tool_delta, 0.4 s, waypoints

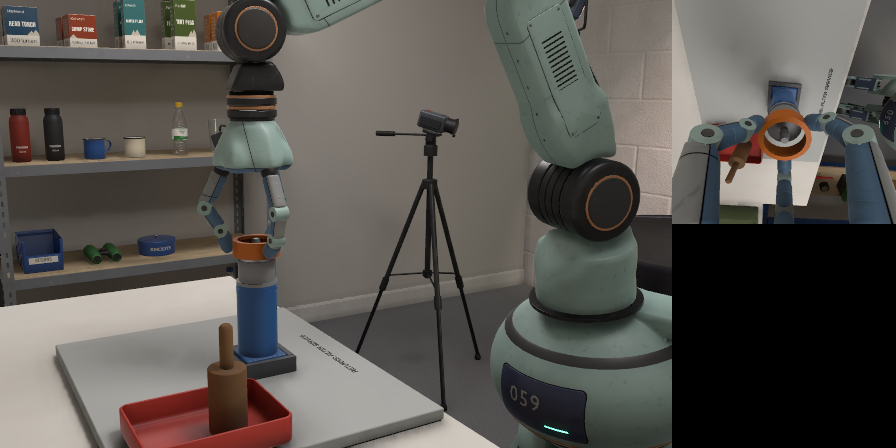R -99 187 845, 0 100 0, 100 0 9, 52, tips 0 -33 146, 30 17 146, -30 18 146. Base. Camera 367, 0 19 98, 100 0 0

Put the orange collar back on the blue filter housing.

R500500504500500501486t500529487i464480480m537478479 B499500500
